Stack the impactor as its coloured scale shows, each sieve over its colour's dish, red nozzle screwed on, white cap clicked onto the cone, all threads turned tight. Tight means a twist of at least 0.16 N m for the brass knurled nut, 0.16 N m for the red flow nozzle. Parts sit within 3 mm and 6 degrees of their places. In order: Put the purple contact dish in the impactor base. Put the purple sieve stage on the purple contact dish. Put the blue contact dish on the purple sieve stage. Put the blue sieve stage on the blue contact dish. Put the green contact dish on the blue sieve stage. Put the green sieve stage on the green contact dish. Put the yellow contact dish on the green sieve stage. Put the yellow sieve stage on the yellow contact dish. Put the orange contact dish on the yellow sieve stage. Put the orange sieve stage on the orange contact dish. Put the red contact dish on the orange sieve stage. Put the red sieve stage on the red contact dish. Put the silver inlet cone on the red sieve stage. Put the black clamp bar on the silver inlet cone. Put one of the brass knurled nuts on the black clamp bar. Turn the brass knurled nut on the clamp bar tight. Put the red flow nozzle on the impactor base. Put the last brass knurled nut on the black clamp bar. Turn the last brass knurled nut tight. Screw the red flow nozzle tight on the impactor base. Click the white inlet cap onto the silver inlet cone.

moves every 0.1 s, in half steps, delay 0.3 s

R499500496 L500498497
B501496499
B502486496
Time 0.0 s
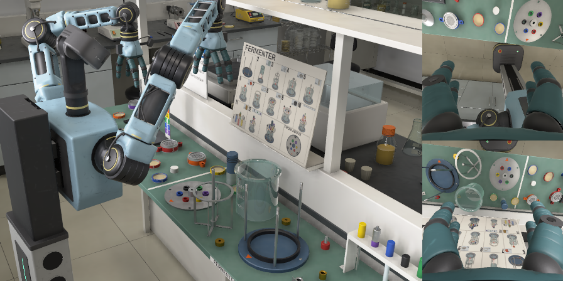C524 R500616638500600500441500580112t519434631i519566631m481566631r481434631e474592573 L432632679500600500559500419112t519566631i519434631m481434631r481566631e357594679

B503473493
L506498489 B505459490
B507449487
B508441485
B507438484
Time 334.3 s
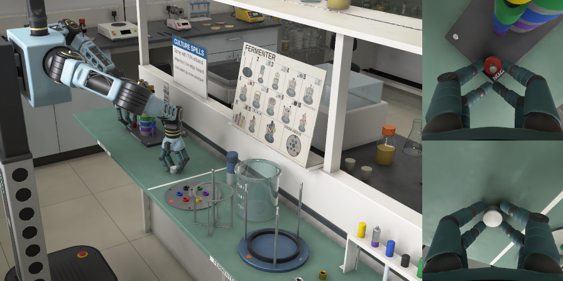C524 R464727697500600500587500451021t519482631i519519631m481518631r481481631e438635635 L406722803524597493474500404023t520520631i519481631m481492627r481507628e337625836

Rt500505500i500496500r500505500 L497500497500486500500t499500500r500509502
Rt500505500i500496500m500498500r500505500 L494492497m500494501r500506501
Rt500502499i500498499m500497499r500502499 L490478499500492500500i500501500
R497490500t500504498i500493497m500492497r500507497 L482454504501498501500
R496476501t500505497i500490496m500489496r500509496 L470428513501502504500
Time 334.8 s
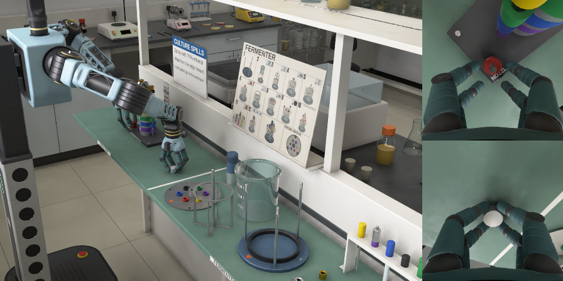C524 R464727697500600500587500451009t519489631i519514631m481514631r481487631e438635636 L406722802524597495483499401037t519527631i519473631m481477630r481523631e337626836

R493450513m500490496 L456402521501504507500
R486422528t500506498r500508497 L443382528503506511500
R475398551 L434370535504508516500
R465382572 L428366541504512518500
R458376585t499505498 L428366544504512521500e412466497
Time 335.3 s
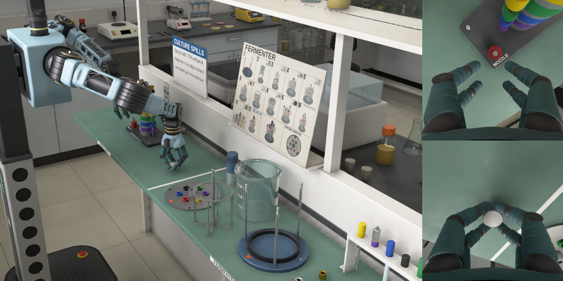C524 R463723698500600500587500451004t519491630i519511630m481511630r481490630e437634635 L401710805522597497484500401036t518526631i519474631m481475631r481525631e330621838

R455374593 L427366545504512521500e421472492
R455374596e533466564 L427366543504512521500e428482490
R454376598e533462575 L427366543503512520500e436488487
R454374598 L428372541503510520500
R452376596 L434382538501508516500
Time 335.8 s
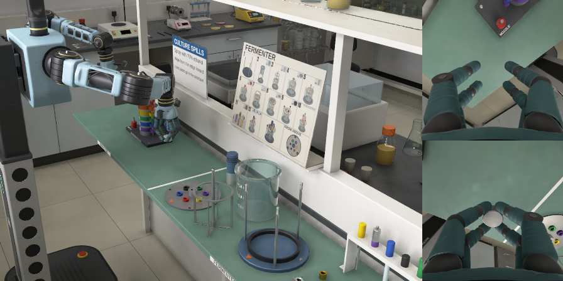C524 R456699714500600500587500451004t519491631i519511630m481511630r481490630e440629639 L387682814511599499477501403036t518526631i519474631m481475631r481525631e311614838

R452376599 L443402531501506513500
R452378599 L458426523
R449388605 L472452514
R445404615 L484474507
R438430627
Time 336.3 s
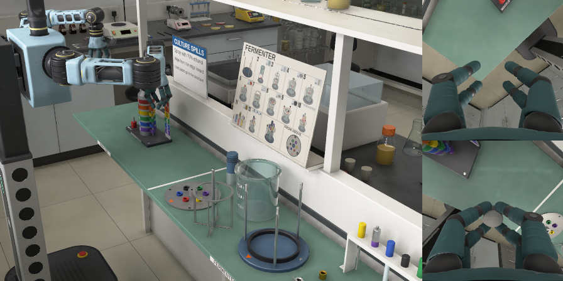C524 R446673735500600500587500451004t519491631i519511630m481511630r481490630e446621656 L373658822501600500471500404036t518526631i519474631m481475631r481525631e299613835

R434458637
R434480637503500500500
R438496630
R449508608
R463518576
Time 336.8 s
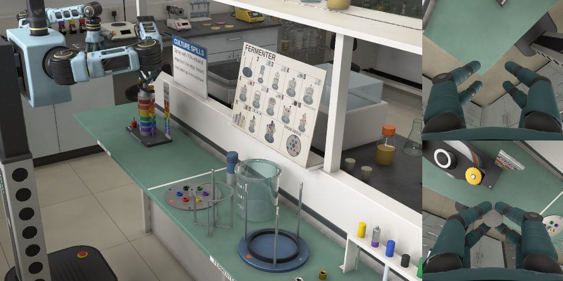C524 R435656760500600499587500451004t519491631i519511630m481511630r481490630e446613682 L371654823499600500470500405036t518526631i519474631m481475631r481525631e297613834

R479520544
R490514518
hold
hold
hold
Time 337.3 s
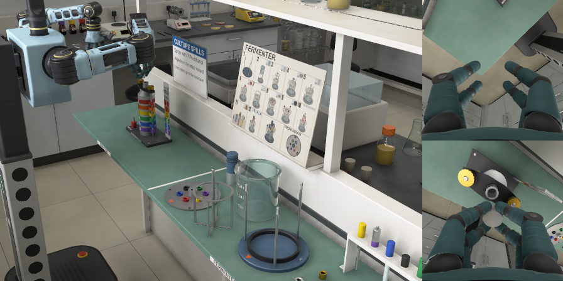C524 R426658779500600500587500451004t519491631i519511630m481511630r481490630e437612703 L370654823499600500470500405036t518526631i519474631m481475631r481525631e297613835

hold
hold
hold
R501500493 L500498494
hold
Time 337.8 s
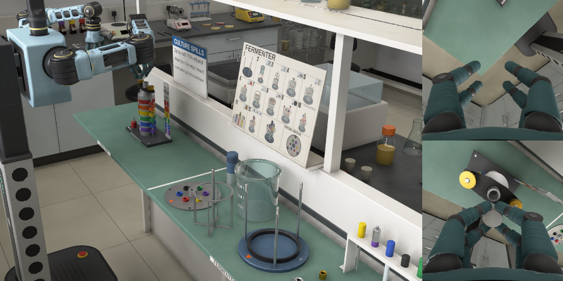C524 R425659780500600500587500451004t519491631i519511630m481511630r481490630e437612704 L370654823499600500470499405036t518526631i519474631m481475631r481525631e297613834

hold
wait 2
R506500508
R511504520
R517516528
R517528528
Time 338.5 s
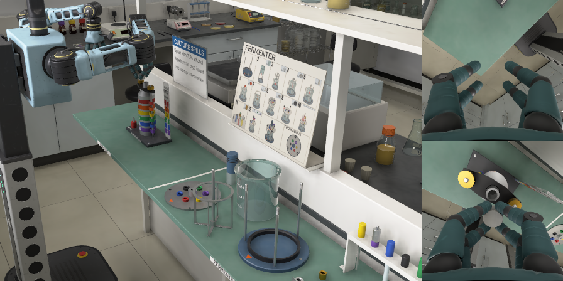C524 R426659779500600500587500451004t519491631i519511630m481511630r481490630e437613703 L371654823499600500470499405036t518526631i519474631m481475631r481525631e297613835

R511532520
R506528508
R500524500
R500520497
R499518496
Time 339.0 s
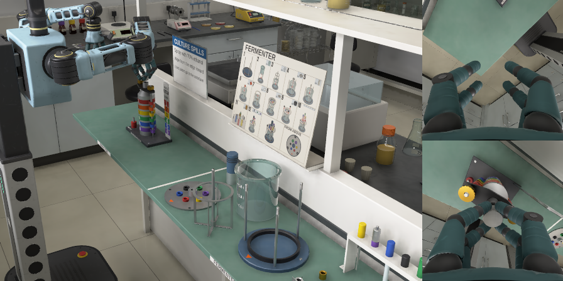C524 R429663784500600500587500451004t519491631i519511630m481511630r481490630e435614708 L371654823499600500470499405036t518526631i519474631m481475631r481525631e297613835

R500514497
hold
R500504497
Ri501493497m501492497r501508497
R499500496i501493497m501492497r501508497
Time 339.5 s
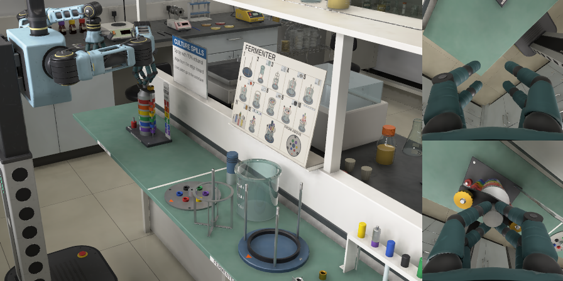C524 R429667785500600500587500451004t519491631i519511630m481511630r481490630e435616708 L371654823499600500470500405036t518526631i519474631m481475631r481525631e297613835

Ri501493497m501492497r501507497
Rt499505498i501493497m501492497r501507497 L500498497
Rt499502499i501496499m501496499r501504499
R499496496t501500500i500499500m500499500r500501500
Rt500498500i500502500m500502500r500498500
R500496497t500496500i500504500m500504500r500496500
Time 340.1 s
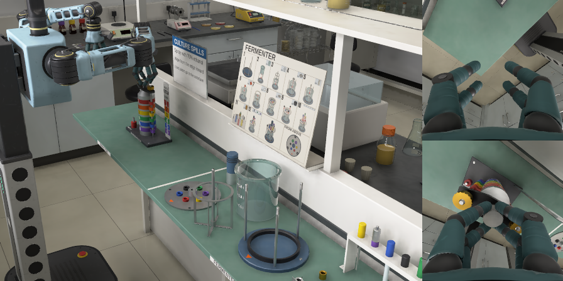C524 R429668785500600500587500451004t519491630i519511630m481511630r481490630e435617708 L371654823499600500470499405036t518526631i519474631m481475631r481525631e297613835

R500490497t499491500i500508500m500508500r500492500
R499482499t499490500i500509500m500509500r500491500
R496474493m500506500r500494500
R491472486t500498500i500501500m500501500r500498500
R489478477
